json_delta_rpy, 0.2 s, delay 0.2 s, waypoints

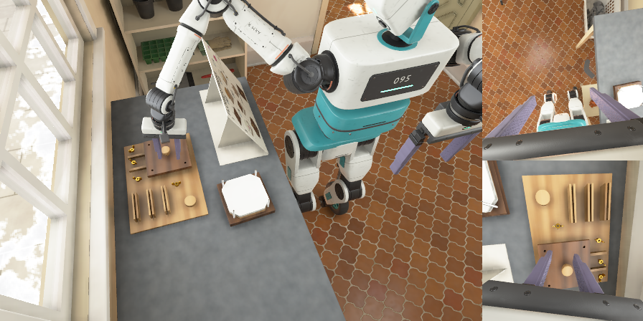R 1 -667 922, -3 -11 -99, -21 -97 11, 50. L 369 -56 1165, 0 0 -100, 0 -100 0, 128. Base. Camera 650 -576 1769, -55 14 -83, 26 97 -1

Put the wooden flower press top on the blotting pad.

{"right": {"position": {"x": -63.2, "y": -10.4, "z": -3.3}, "rotation": {"roll": 6.3, "pitch": -1.7, "yaw": 13.2}}, "left": {"position": {"x": 0.0, "y": -0.1, "z": 0.0}, "rotation": {"roll": 0.1, "pitch": -0.1, "yaw": 0.0}}, "base": {"forward": -0.2, "left": 0.0, "turn_left": 0.0}}
